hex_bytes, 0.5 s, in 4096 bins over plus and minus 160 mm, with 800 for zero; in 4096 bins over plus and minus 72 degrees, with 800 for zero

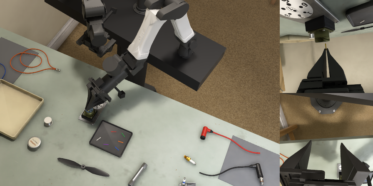R -67 1115 994, 3 100 3, 83 -1 -56, 75. L -107 1148 704, -72 41 -56, 61 -1 -79, 3. Camera 1225, 6 82 56, 100 -8 0

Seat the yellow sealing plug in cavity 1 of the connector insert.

80080080080080080000083F8018137FC7FE802F86
